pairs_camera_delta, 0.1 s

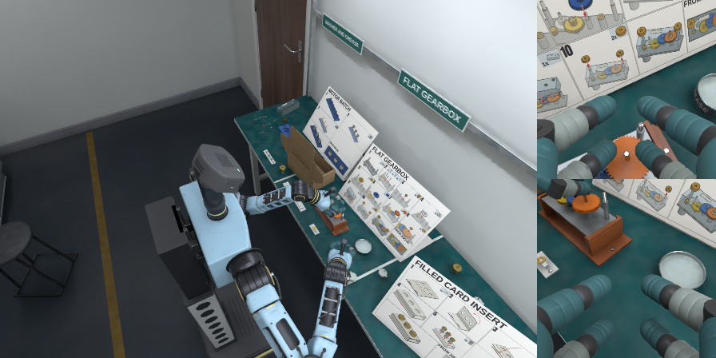R 287 276 1248, 31 -19 93, 93 24 -26, 20, tips 19 -18 132, 19 18 131, -19 18 131, -19 -18 131. L 303 122 1368, 82 34 47, 1 80 -60, 14, tips 19 15 131, 19 -15 131, -19 -15 131, -19 15 131. Base. Camera 1259, -4 -64 -76

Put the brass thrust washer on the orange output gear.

R: position x=-49 y=-20 z=+51 rotation rx=+0.3 ry=-13.1 rz=-15.1 grip=+1 index index_x=+0 index_y=+1 index_z=+0 middle middle_x=+0 middle_y=+1 middle_z=+0 ring ring_x=+0 ring_y=+0 ring_z=+0 | L: position x=-16 y=-41 z=-19 rotation rx=-0.6 ry=-0.4 rz=-0.9 grip=+1 thumb thumb_x=+0 thumb_y=-1 thumb_z=+0 index index_x=+0 index_y=+0 index_z=+0 middle middle_x=+0 middle_y=+0 middle_z=+0 ring ring_x=+0 ring_y=+0 ring_z=+0 | base forward=+0 left=+0 turn_left=+0.0
